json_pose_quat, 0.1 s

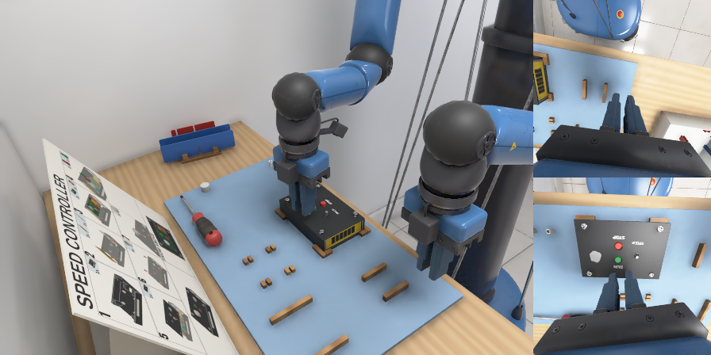R 446 -39 76, 0 0 -100, -21 98 0, 15. L 391 213 95, 0 0 -100, 1 100 0, 12. Camera 774 460 566, -37 -73 -57, -85 52 -10
{"right": {"position": [0.446, -0.039, 0.076], "rotation": [0.001, -0.106, 0.994, 0.000], "gripper": 0.015}, "left": {"position": [0.391, 0.213, 0.095], "rotation": [0.000, -0.003, -1.000, -0.001], "gripper": 0.012}}

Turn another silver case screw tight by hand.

{"right": {"position": [0.445, -0.049, 0.076], "rotation": [0.000, -0.293, 0.956, 0.001]}}
